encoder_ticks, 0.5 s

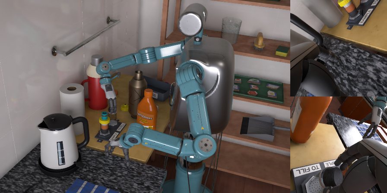R joints 77 -5 -79 45 105 -78 -76, 462 83 921, -5 -3 -100, -52 85 0, 50, tips 15 15 124, 21 79 126, 4 79 125. L joints -28 39 36 120 69 -69 -32, 310 429 882, 0 0 -100, -90 43 0, 96, tips 15 12 123, 21 -106 124, 4 -106 125. Torso joints 341. Base. Camera -45 1546 1849, 19 -86 -48, -97 -25 5
2921,1988,1147,2560,3239,1156,1178,50,15,15,124,21,79,126,4,79,125,1724,2488,2461,3414,2835,1258,1681,96,15,12,123,21,-106,124,4,-106,125,341,0,0,2048

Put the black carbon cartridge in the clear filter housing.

2919,1987,1146,2558,3238,1159,1176,38,15,20,124,21,72,126,4,74,125,1724,2488,2460,3412,2834,1258,1680,96,15,12,123,21,-106,124,4,-106,125,341,0,0,2048
